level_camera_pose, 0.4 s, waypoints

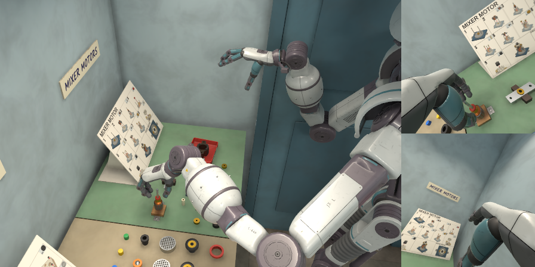R 150 733 1277, -57 81 11, -74 -57 36, 119, tips 21 -14 152, 30 130 154, 6 130 154. L -151 1040 913, 0 100 0, 99 0 -16, 41, tips 21 -27 153, 34 -88 154, 9 -88 154. Base. Camera 1156, 1 63 77, 100 -1 0
R538683569443581511426443536119t500500500i500500500m500500500 L462760478500600500599500484041t500500500i500500500m500500500 B500500500

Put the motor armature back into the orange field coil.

L462767478500600500599500484034t499496500i500502501m500503501
